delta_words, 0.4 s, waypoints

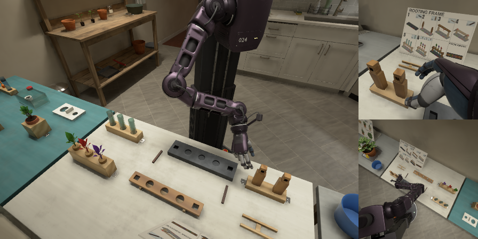R 275 590 435, 50 83 -26, -46 0 -89, 52, tips 13 7 105, 20 71 106, 5 72 105, -8 33 56, -18 32 50. Base. Camera 724, 0 66 75, 100 0 0

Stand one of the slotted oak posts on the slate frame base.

R right 10 down 26 near 21 close 23t501512499i499492499m500492499r500501500l500501499 B500500500
